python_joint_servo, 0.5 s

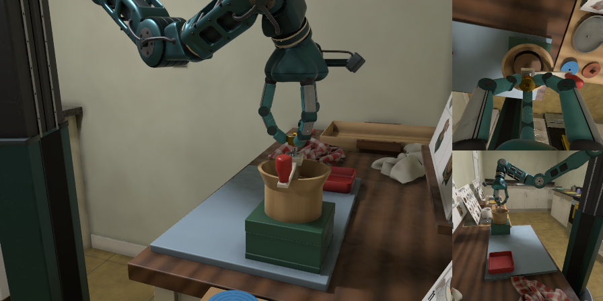R joints 45 49 65 43 -109 105, 507 -326 227, 0 0 -100, -69 -73 0, 21, tips 0 -20 152, 17 10 151, -16 9 152. Torso joints 825. Base. Camera 411 -966 380, -3 96 -27, 100 2 -2
arm.servo_j([0.785, 0.855, 1.141, 0.751, -1.906, 1.833])
arm.gripper.move(0.021)
arm.move_thumb(0.000, -0.020, 0.152)
arm.move_index(0.017, 0.010, 0.151)
arm.move_middle(-0.016, 0.009, 0.152)
torso.move(0.825)
base.move(0.000, 0.000, 0.000)

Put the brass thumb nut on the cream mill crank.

arm.servo_j([0.785, 0.848, 1.132, 0.747, -1.894, 1.821])
arm.gripper.move(0.006)
arm.move_thumb(0.000, 0.010, 0.134)
arm.move_index(-0.012, -0.008, 0.130)
arm.move_middle(0.017, -0.010, 0.127)
base.move(0.000, 0.000, -0.001)
